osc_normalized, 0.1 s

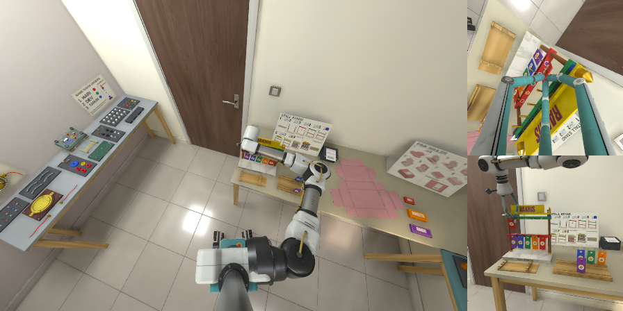R 686 -141 275, 35 -7 -93, 90 -24 36, 1, tips 0 -7 200, 4 4 199, -6 4 199. Base. Camera 48 -9 1197, 53 -1 -85, -3 -100 0

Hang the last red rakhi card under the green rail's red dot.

[0.016, -0.003, -0.003, -0.006, -0.017, 0.000, 1.00, 0.000, 0.000, 0.000, 0.000, 0.000, 0.000, 0.000, 0.000, 0.000, 0.000, 0.000, 0.000]
